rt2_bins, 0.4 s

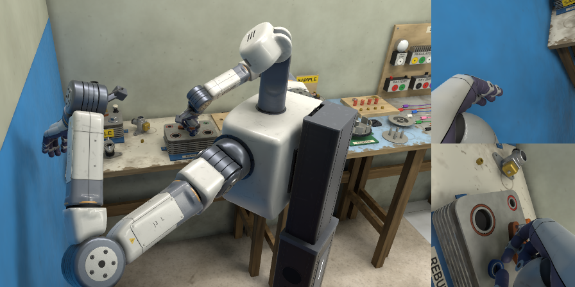R 491 -235 86, -14 -31 -94, 98 -17 -9, 2, tips 18 35 105, 18 60 108, 7 44 65, -10 42 57, -22 41 52. L 367 389 339, 0 0 -100, -100 4 0, 96, tips 15 12 123, 21 -106 124, 4 -106 125, -13 -107 122, -28 -104 102. Base. Camera -361 863 879, 48 -71 -52, -82 -58 3

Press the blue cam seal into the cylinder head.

0 128 128 127 128 128 128 253 128 130 128 128 127 128 128 128 128 128 128 128 128 128 128 128 128 128 128 128 128 0 128 128 128 128 128 128 128 128 128 128 128 128 128 128 128 128 128 128
